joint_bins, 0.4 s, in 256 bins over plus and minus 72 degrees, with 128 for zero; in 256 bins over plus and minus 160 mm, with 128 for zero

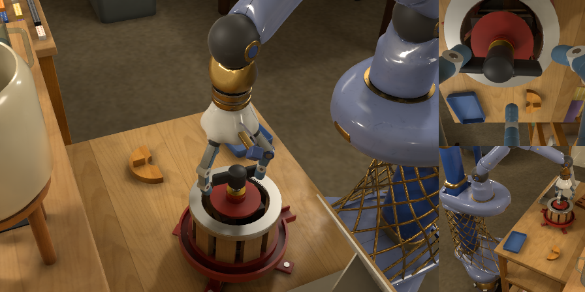R joints -12 36 6 82 -4 62 50, 568 149 221, 0 0 -100, 86 -52 0, 94, tips 0 -56 147, 47 27 147, -47 27 147. Torso joints 517. Base. Camera 851 703 843, -32 -66 -68, -91 41 3

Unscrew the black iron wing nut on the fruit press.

126 126 128 132 128 126 131 170 128 128 128 128 128 128 128 128 128 128 128 128 128
